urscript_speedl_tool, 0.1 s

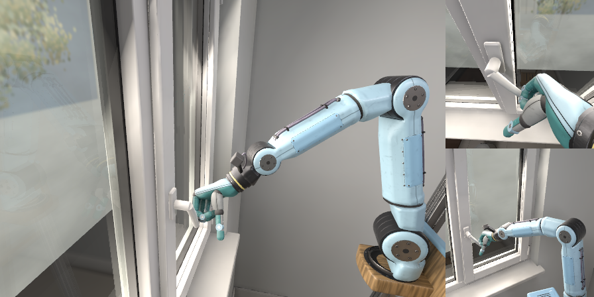R -39 393 520, -22 82 -53, -90 4 44, 28, tips 15 -12 123, 20 29 80, 5 34 87, -8 30 78, -19 32 72. Camera 1822, 2 33 94, 100 -5 0

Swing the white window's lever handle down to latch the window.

speedl(in_tool([0.056, -0.028, 0.069, 0.41, 0.36, 0.15]), a=5)
rq_move(167)
set_thumb([0.000, 0.000, 0.000])
set_index([-0.005, 0.012, 0.013])
set_middle([0.001, -0.008, -0.036])
set_ring([0.000, 0.000, 0.000])
set_little([0.000, 0.000, 0.000])
